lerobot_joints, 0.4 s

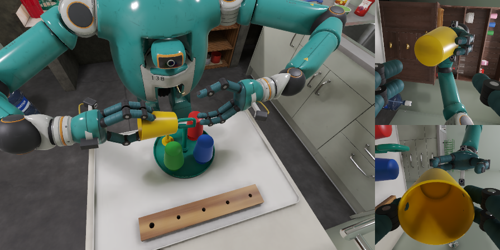R joints 41 67 -21 111 141 -55 -64, 413 -117 285, -1 98 -20, 1 20 98, 58, tips 0 -40 146, 12 35 146, -12 35 147. L joints 74 75 -68 118 -5 30 -94, 404 28 295, 0 -99 -14, 0 -14 99, 74, tips 0 47 146, 12 -45 147, -12 -45 146. Torso joints 471. Base. Camera 683 -112 628, -57 20 -80, 28 96 4
{"right_j1.pos": 40.5, "right_j2.pos": 67.2, "right_j3.pos": -21.4, "right_j4.pos": 111.0, "right_j5.pos": 140.7, "right_j6.pos": -55.4, "right_j7.pos": -64.2, "right_grip.pos": 46, "right_thumb_x.pos": 0.0, "right_thumb_y.pos": -40.1, "right_thumb_z.pos": 145.7, "right_index_x.pos": 11.5, "right_index_y.pos": 34.6, "right_index_z.pos": 146.5, "right_middle_x.pos": -11.5, "right_middle_y.pos": 35.5, "right_middle_z.pos": 146.7, "left_j1.pos": 74.2, "left_j2.pos": 75.3, "left_j3.pos": -67.7, "left_j4.pos": 118.2, "left_j5.pos": -4.5, "left_j6.pos": 29.8, "left_j7.pos": -94.3, "left_grip.pos": 59, "left_thumb_x.pos": 0.0, "left_thumb_y.pos": 46.6, "left_thumb_z.pos": 145.5, "left_index_x.pos": 11.5, "left_index_y.pos": -44.9, "left_index_z.pos": 146.7, "left_middle_x.pos": -11.5, "left_middle_y.pos": -44.8, "left_middle_z.pos": 146.4, "t1.pos": 471.0, "forward.pos": 0.0, "left.pos": 0.0, "turn_left.pos": 0.0}

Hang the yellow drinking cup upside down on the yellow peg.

{"right_j1.pos": 35.2, "right_j2.pos": 58.8, "right_j3.pos": -15.3, "right_j4.pos": 113.3, "right_j5.pos": 142.1, "right_j6.pos": -52.9, "right_j7.pos": -65.0, "right_grip.pos": 34, "right_thumb_x.pos": 0.0, "right_thumb_y.pos": -29.6, "right_thumb_z.pos": 144.7, "right_index_x.pos": 11.5, "right_index_y.pos": 27.1, "right_index_z.pos": 145.6, "right_middle_x.pos": -11.5, "right_middle_y.pos": 26.9, "right_middle_z.pos": 145.6, "left_j1.pos": 67.5, "left_j2.pos": 69.9, "left_j3.pos": -61.6, "left_j4.pos": 117.5, "left_j5.pos": 0.5, "left_j6.pos": 28.2, "left_j7.pos": -100.9, "left_grip.pos": 59, "left_thumb_x.pos": 0.0, "left_thumb_y.pos": 46.6, "left_thumb_z.pos": 145.5, "left_index_x.pos": 11.5, "left_index_y.pos": -45.3, "left_index_z.pos": 146.6, "left_middle_x.pos": -11.5, "left_middle_y.pos": -45.6, "left_middle_z.pos": 146.4, "t1.pos": 471.3, "forward.pos": -0.2, "left.pos": 0.0, "turn_left.pos": 0.0}
